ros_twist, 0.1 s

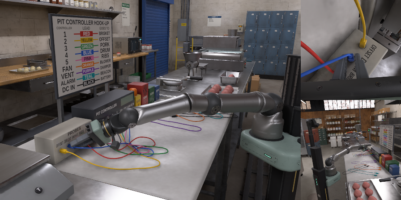R 973 -27 51, 87 -24 -44, 50 47 73, 16. Camera 1083 931 478, -38 -89 -26, -92 39 1

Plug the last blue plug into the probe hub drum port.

twist: {linear: {x: -0.034, y: 0.024, z: 0.028}, angular: {x: 0.00, y: 0.00, z: 0.00}}
gripper: {position: 0.027}
